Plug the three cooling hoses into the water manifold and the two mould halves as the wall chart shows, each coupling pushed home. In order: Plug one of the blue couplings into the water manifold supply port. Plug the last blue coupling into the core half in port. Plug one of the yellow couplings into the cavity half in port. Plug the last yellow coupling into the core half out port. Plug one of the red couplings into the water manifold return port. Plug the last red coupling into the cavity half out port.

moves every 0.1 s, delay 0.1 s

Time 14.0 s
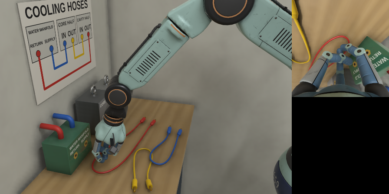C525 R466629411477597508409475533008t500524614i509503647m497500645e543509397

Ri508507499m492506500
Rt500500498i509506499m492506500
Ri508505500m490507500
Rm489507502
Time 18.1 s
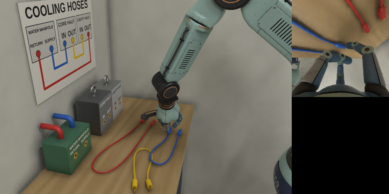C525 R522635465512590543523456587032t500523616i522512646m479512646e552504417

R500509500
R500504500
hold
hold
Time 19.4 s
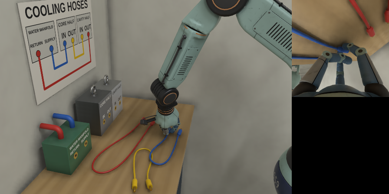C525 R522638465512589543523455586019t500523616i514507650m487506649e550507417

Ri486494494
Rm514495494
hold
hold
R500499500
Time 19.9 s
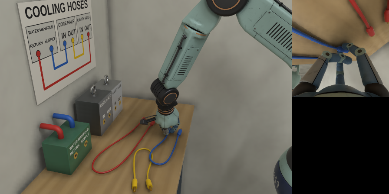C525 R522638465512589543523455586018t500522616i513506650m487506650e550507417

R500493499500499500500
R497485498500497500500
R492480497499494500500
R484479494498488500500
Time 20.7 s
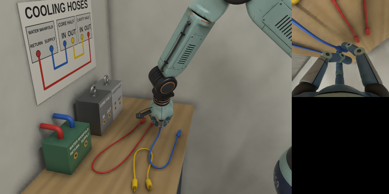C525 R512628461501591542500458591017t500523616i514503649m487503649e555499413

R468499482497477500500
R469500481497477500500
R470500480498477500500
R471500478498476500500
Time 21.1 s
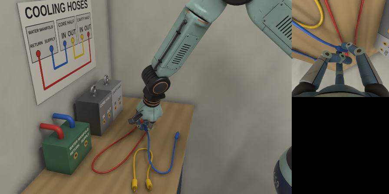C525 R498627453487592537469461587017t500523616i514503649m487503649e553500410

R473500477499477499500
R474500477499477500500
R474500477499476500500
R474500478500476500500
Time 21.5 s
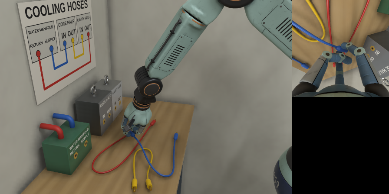C525 R485627443476593529440463571017t500523616i514503649m487503649e551501407

R473500478500477500500
R471501479499477500500
R469502481499477500500
R469502483500480501500
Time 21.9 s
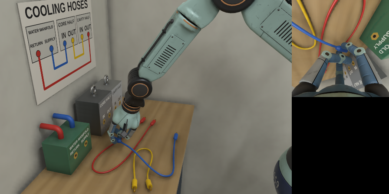C525 R471627432468593517418463543017t500523616i514503649m487503649e547506405

R473502485500484501500
R482502491500490500500
R490502495499495500500
hold
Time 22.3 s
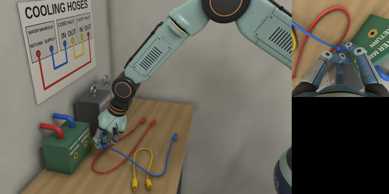C525 R462628427465593511411463527017t500523616i514503649m487503649e544510405

R499500500500499501500
R500500500
hold
hold
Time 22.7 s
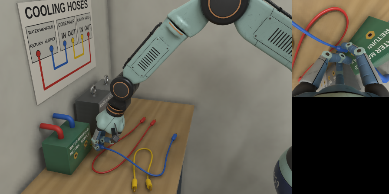C525 R461628426464593510411462525017t500523616i514503649m487503649e544510405

hold
R495501502
R490501504
R491501503
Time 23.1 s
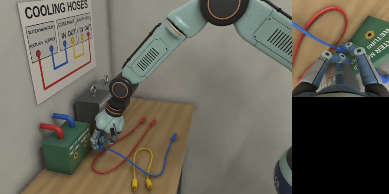C525 R460629427464593510411462525017t500523616i514503649m487503649e543511405

R493500502
R495500501500500499500
R496499501
R495498501499500498500
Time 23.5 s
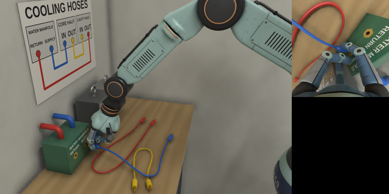C525 R457629428465593510410463525017t500523616i514503649m487503649e542513405

R496498501499500496500
R496497501499500496500
R496497500499500497500
R495498500
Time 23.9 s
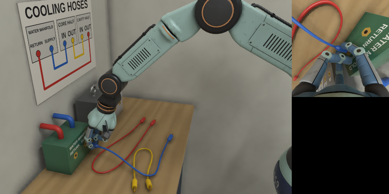C525 R455627428470595508409469526017t500523616i513502649m487501649e540516406

R494499500
R496499501
R497499502
hold
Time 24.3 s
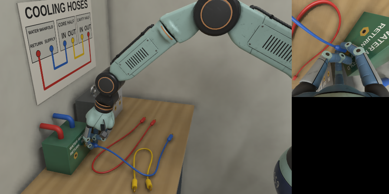C525 R454627428470595508408469526017t500523616i514500649m487499648e540516406

R498501501
R499501501
R500501500
hold
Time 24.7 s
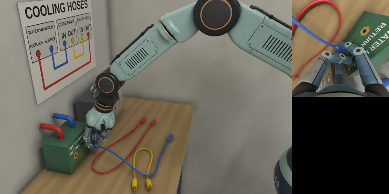C525 R454627428470595508408469526016t500523616i514500649m487499648e540516406

hold
Ri507504500m493504500
Ri509505499m491505499
Ri509505499m491505499
Ri508506500m490507500
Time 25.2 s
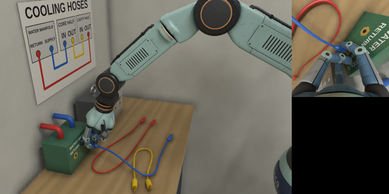C525 R454627428470595508409469526022t500523616i517503648m484501648e540516406

Ri503506500m496507500
Ri500505499m500506500
Ri498504499m502504499
Rm502503499
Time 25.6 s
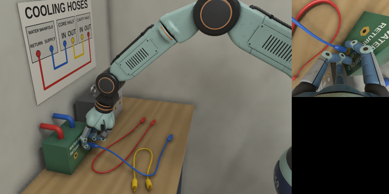C525 R454627428470595508408469526032t500523616i522510647m477510647e540516406

hold
hold
hold
hold
R506501498500500498500
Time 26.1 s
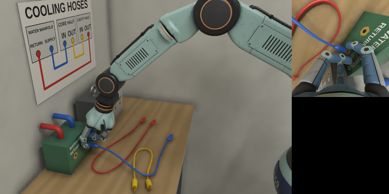C525 R454627428470595508408469526031t500523616i521512647m479512646e540516406

R512502495499500495500
R513502494499500495500
R512502495499500495500
R507502497
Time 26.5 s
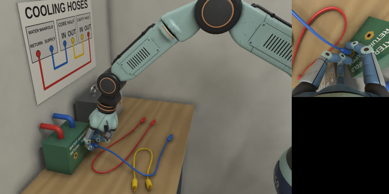C525 R459628426475597507407474526031t500523616i521512647m479512646e541515405

hold
R500500500
hold
Ri491496499m509495500
Ri488494498m511494499
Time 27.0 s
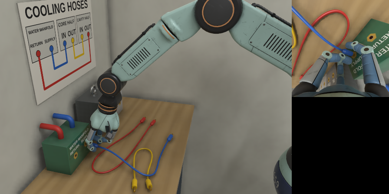C525 R460628426477597507406476526031t500522616i521512647m479512646e541515405

Ri487493498m512493498
Ri487493496m513493496
Ri491495497m513493495
Ri493496497m513493495
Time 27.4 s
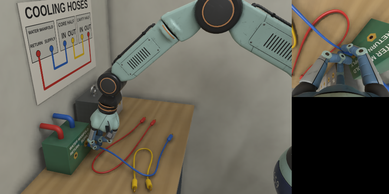C525 R460628426477597507406476526012t500523616i508504645m491504645e541515405

Ri489494495m515494494
Ri484493491m516495492
Ri481494489m519495489
Ri480494487m519497488
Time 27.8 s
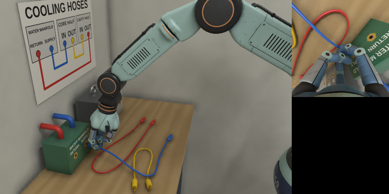C525 R460628426477597507406476526008t500523616i508502646m495501645e541515405

Rt500501497i479495487m519499488
Ri478497487m519501489
Ri477498487m519503489
Ri477499487m520505489
R501499501499500500500i477500486m520505489
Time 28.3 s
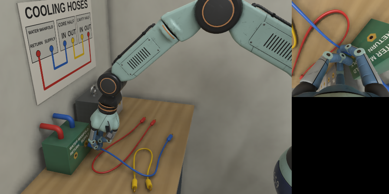C525 R460628426477597507406476526009t500524613i507504646m495502645e541515405

R500498501t500500501
R497498502i477498487m521503488
R493498503
R490498504500501501500
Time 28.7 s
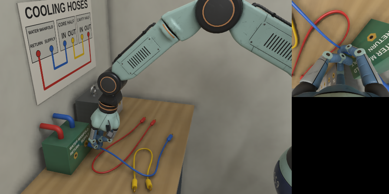C525 R460628426478597506406477526009t500524614i507505646m495503645e541515405

R488498504t500500501i491495493m506498495
R489499504t500500499i489495492m508498494
R488499504i486497491m512501492
R488499503i482502489m515507493
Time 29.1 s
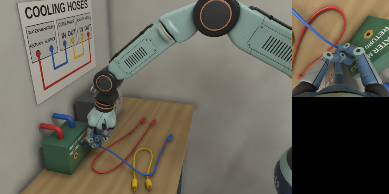C525 R457627427478597506407477527010t500524614i508497644m494495642e540517406

R488499503i479505489
R487498504i478504488m515509497
R487497504
R490499503
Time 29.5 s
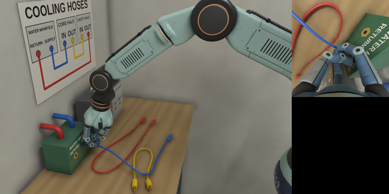C525 R454627428478597506406477527014t500524613i508493642m494491640e538520406

R492500502t500500502i492511501m505514503
R498501500t500499503i491513501m503516505
R504501499t500500502m502517506
R508502498t500500498i489512498m501518506
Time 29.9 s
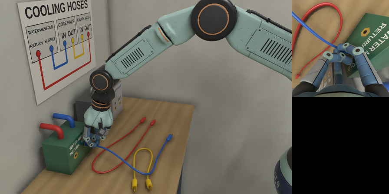C525 R455627428478597506407477527011t500523616i508497644m493493642e538520406

R509502498i485510495m503517504
R505502498i481506490m506516501
hold
hold
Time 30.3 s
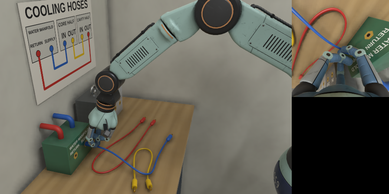C525 R458627426477597506407476527012t500523613i505508646m492506647e540516406

R498501502t500500501i496490496m508494495
Ri507501499m495503498
Rt500500502i509504499m491505499
Rt500500502i508506499m490507501
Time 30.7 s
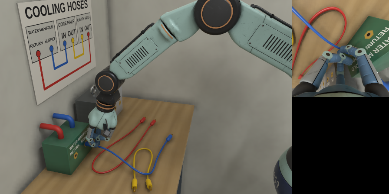C525 R458628427477597506407476527012t500523614i507506644m492505645e540516406

Ri512507502m487508502
Rt500500498i509504502
Ri507502502m495502501
Rm499500500
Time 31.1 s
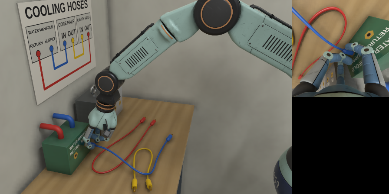C525 R458628427477597506407476527032t500523614i519513646m478513646e540516406

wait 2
Rt500500501
hold
Rt500500502
Rt500500502
R500499500
R501494500
R502488500500502500500
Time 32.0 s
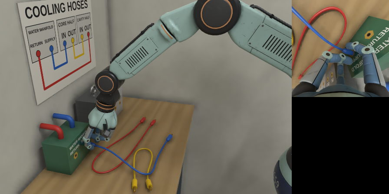C525 R458627427477597506407476527033t500523616i521513646m478513646e540516406

R508482502500507500500
R516479505500512501500
R526482509500520502500
R534489511501527502500
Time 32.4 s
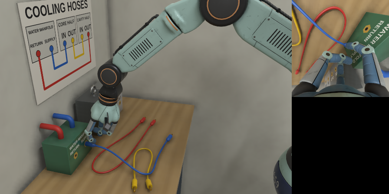C525 R463619428476597509412475539033t500523616i521513646m478513646e546506405

R539495512502531501500
R540499513502532501500
R539500514502533501500
R539500513502533501500
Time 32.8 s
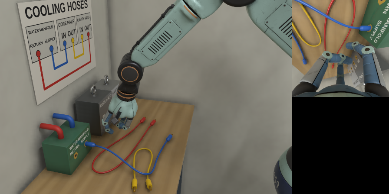C525 R480618434481596521439471574033t500524616i521513646m478513646e553498404

R539500513503533501500
R539500514503532500500
R539501515503533500500
R539501516503533500500
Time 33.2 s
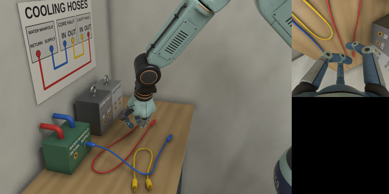C525 R495618440491595530475468591033t500523616i521513646m478513646e556494403

R539504516503533499500
R538507515503533499500
R534514514502530499500
R528518512502524499500
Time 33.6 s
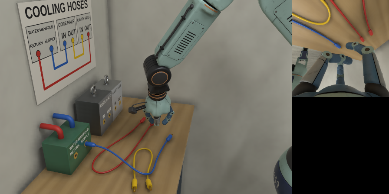C525 R514620447509593535526464590033t500524616i521513646m478513646e558494407

R519518508501515498500
R510513504501508499500
R504507502
R501502501500501500500
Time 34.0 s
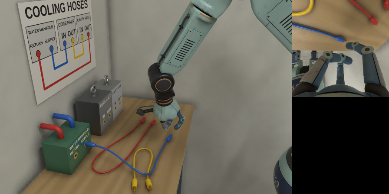C525 R522627450517593533543462582033t500523616i521513646m478513646e555497410

hold
hold
R497508501500501500500
R495516503
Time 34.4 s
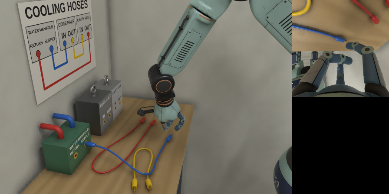C525 R522627451518593533543463582033t500523616i521513646m478513646e555498410

R495521504500501500500
R497521503500501500500
R499518501
R500514500
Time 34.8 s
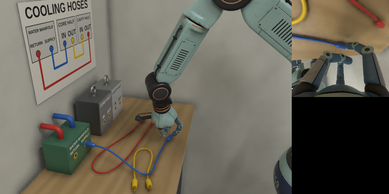C525 R520635452519593533545463581033t500524616i521513646m478513646e551504412

R500509500
R500505500
hold
hold
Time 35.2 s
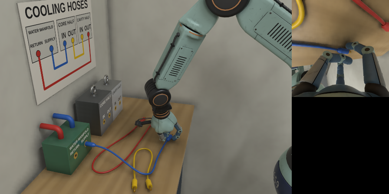C525 R520639452518593533545463581033t500523616i521513646m478513646e549507413

hold
Ri491494501m509495501
hold
Ri491494501m509495501
Ri491493499m510494499
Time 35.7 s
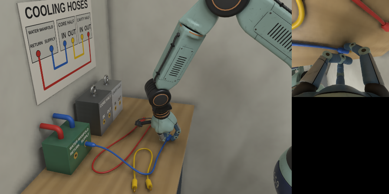C525 R520639452518593533545463581024t500524616i515510648m484509648e549507413

Ri491493499m510494499
Ri490492498m511493498
Ri489492497m512493496
hold
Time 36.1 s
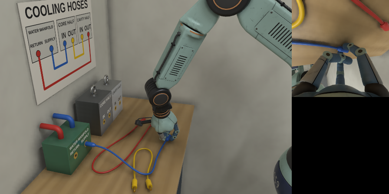C525 R520638452518593533545462581020t500524616i514507651m487507650e549506413

hold
R500500499
R500494499i489493495m512495495
R498486501500498500500i489496496m511497496
